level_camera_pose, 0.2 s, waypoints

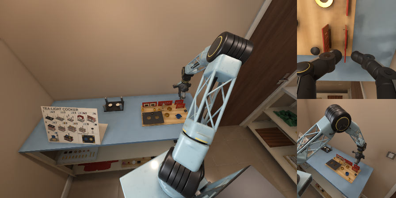R 314 751 800, -1 100 3, -9 -3 100, 17, tips 0 -21 176, 30 124 157, 0 19 178, -30 123 159. Base. Camera 1759, 0 70 71, 100 0 0
R579688450499600503491497600017t500500500i500500500m500500500r500500500 B500500500

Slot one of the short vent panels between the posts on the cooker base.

R579690450500600503491497600016t500501500r500502498
